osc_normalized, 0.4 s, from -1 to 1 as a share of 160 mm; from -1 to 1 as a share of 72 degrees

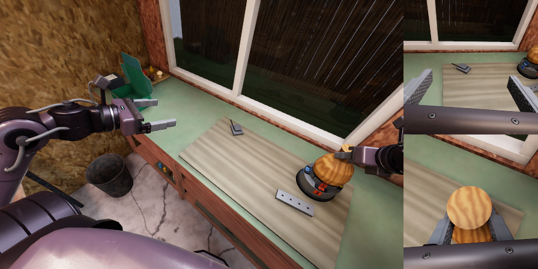R 566 -302 214, 59 12 -80, 19 -98 -1, 45. L 421 270 337, 79 -53 -31, -55 -84 4, 110. Base. Camera 128 29 632, 63 25 -74, 37 -93 0

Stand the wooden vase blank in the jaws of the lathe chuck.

[0.004, 0.002, -0.024, 0.002, -0.030, 0.001, 0.36, -0.002, 0.002, 0.000, 0.000, 0.000, 0.000, -1.00, 0.000, 0.000, 0.000]
